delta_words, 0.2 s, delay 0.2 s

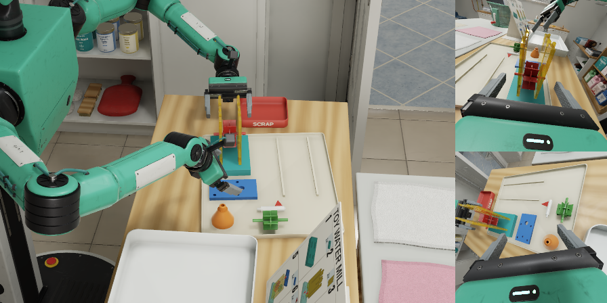R -14 1176 1450, 47 72 51, 41 33 -85, 110. L -7 1230 1784, 3 26 -96, -100 0 -3, 106. Base. Camera 2187, -1 61 79, 100 1 0

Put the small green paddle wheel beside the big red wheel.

R right 51 down 22 near 16 tipaway 4 cw 28 tipleft 24 open 1 L up 7 away 1 tipaway 0 B500500500
